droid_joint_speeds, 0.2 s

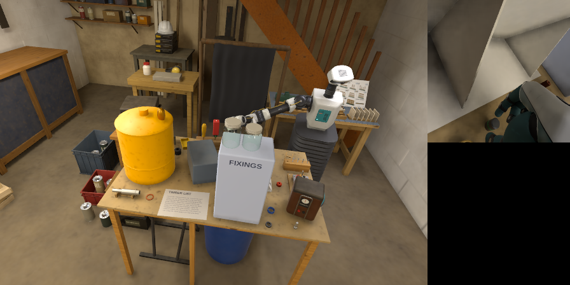R joints 41 58 72 82 -90 -52, 508 -544 27, 0 0 -100, 74 67 0, 16, tips 15 25 125, 15 68 126, 6 43 75, -10 40 66, -21 39 59. Torso joints 210. Base. Camera 1836 -363 1038, -79 -21 -57, -30 95 5

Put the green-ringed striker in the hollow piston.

[0.00, 0.00, 0.00, 0.00, 0.00, 0.00, 0.93, 0.000, 0.000, 0.000, 0.000, -0.010, 0.001, 0.000, 0.000, 0.000, 0.000, 0.000, 0.000, 0.000, 0.000, 0.000, 0.000, 0.000, 0.000, 0.00]
